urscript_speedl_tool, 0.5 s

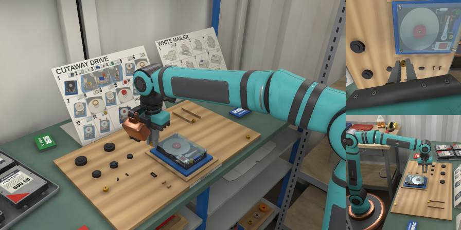R -62 564 784, 0 100 0, 83 0 -56, 14. Base. Camera 647, 1 51 86, 100 -1 0

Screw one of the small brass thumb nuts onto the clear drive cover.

speedl(in_tool([0.041, 0.005, -0.004, 0.01, 0.00, -0.47]), a=5)
rq_move(232)
set_base([0.000, 0.000, 0.000])
